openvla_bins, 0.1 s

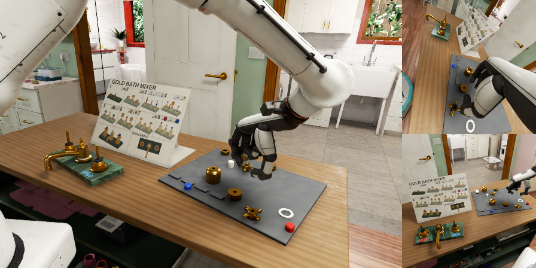R 118 96 680, -13 93 34, -46 -36 81, 24, tips 24 35 155, 24 99 157, 9 62 106, -14 57 94, -30 56 85. Base. Camera 464, 2 -93 -36

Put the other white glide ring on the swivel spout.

145 135 128 128 129 129 46 128 128 128 128 128 128 128 128 128 128 128 128 128 128 128 128 128 128
